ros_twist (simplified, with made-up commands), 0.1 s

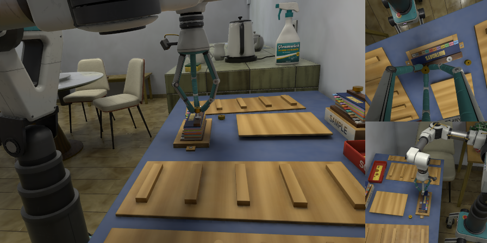R 454 120 891, 0 0 -100, 68 74 0, 18, tips 0 -17 198, 12 7 199, -13 8 198. Camera 606 -539 1084, -27 91 -32, 96 26 -8

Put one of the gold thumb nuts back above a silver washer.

twist: {linear: {x: 0.005, y: 0.004, z: -0.012}, angular: {x: 0.00, y: 0.00, z: 0.00}}
gripper: {position: 0.003}
thumb: {thumb_x: 0.000, thumb_y: 0.000, thumb_z: 0.000}
index: {index_x: 0.003, index_y: -0.013, index_z: -0.001}
middle: {middle_x: 0.000, middle_y: 0.000, middle_z: 0.000}
